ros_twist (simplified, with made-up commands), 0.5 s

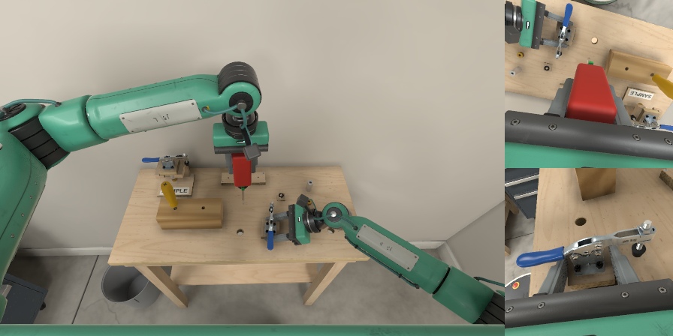R 479 -54 17, 7 86 -50, 100 -8 0, 56. L 509 24 280, -1 1 -100, -8 100 1, 42. Base. Head 0 50. Camera 133 -1 731, 64 0 -77, 0 -100 0

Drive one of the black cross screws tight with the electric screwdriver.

right_twist: {linear: {x: 0.000, y: -0.002, z: 0.000}, angular: {x: 0.00, y: 0.00, z: 0.00}}
right_gripper: {position: 0.046}
left_twist: {linear: {x: -0.025, y: -0.170, z: -0.079}, angular: {x: 0.02, y: -0.01, z: 0.06}}
left_gripper: {position: 0.032}
cmd_vel: {linear: {x: 0.000, y: 0.000}, angular: {z: 0.000}}
head: {pan: 0.00, tilt: 0.00}
